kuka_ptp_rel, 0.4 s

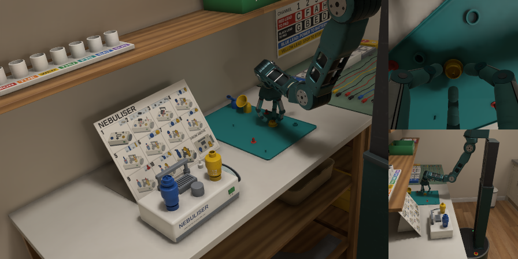R joints 5 20 79 -31 -74 -128, 533 -96 43, 0 0 -100, -57 82 0, 41, tips 0 -29 153, 25 15 152, -25 14 153. Torso joints 761. Base. Camera -641 886 827, 78 -41 -47, -52 -84 -13

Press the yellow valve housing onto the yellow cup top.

PTP_REL {A1 0.00, A2 -0.04, A3 -2.75, A4 -0.47, A5 2.38, A6 1.52}
GRIP(29.2)
SET_thumb({thumb_x 0.0, thumb_y 8.2, thumb_z 0.0})
SET_index({index_x -4.1, index_y -1.9, index_z 0.0})
SET_middle({middle_x 5.3, middle_y -3.9, middle_z 0.1})
